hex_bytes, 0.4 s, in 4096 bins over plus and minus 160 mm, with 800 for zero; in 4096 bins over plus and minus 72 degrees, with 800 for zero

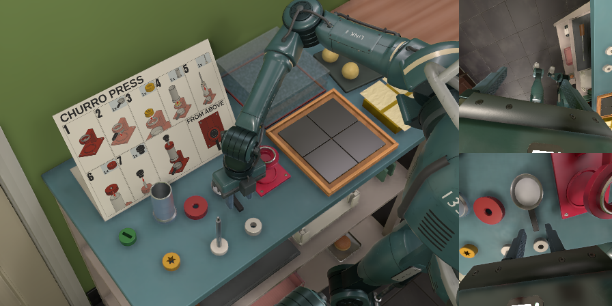R 16 1193 727, 0 100 0, 85 0 53, 39. L 89 979 287, 0 100 0, -8 0 100, 110. Base. Camera 1242, 0 81 58, 100 0 0

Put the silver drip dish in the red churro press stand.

81A7F99547FA7FC800A4A800800800800800800000800800800
